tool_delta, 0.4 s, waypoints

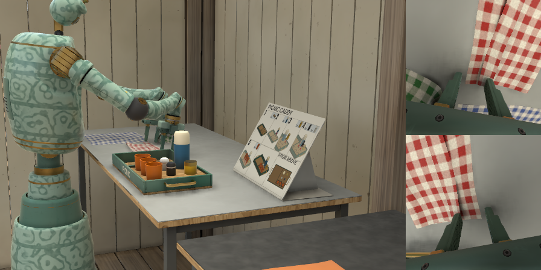R -154 530 2432, -17 98 -7, 91 18 38, 39. L -246 532 2665, -18 98 -7, -91 -19 -37, 39. Base. Camera 556, 0 19 98, 100 0 0

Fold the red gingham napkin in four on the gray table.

R500514490481499500500 L501486490519500500500 B500500500
